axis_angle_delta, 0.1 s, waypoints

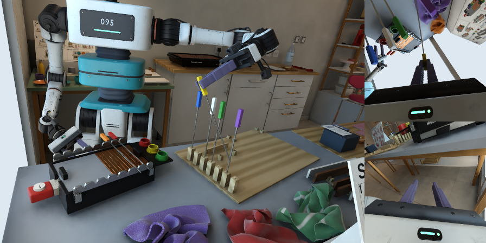R 298 -33 676, 42 82 -39, 71 -56 -43, 50. L 488 343 1089, 44 -76 -48, 88 28 37, 11. Base. Camera 1137 244 1241, -92 8 -38, 4 99 11

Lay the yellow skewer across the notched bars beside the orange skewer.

right position: 0.0 0.0 0.0; rotation: 0.21 -0.65 0.73 0.2
left position: -3.3 -5.0 -2.7; rotation: 0.88 -0.08 -0.46 12.7; gripper: 0.0
base: 0.0 0.0 0.1
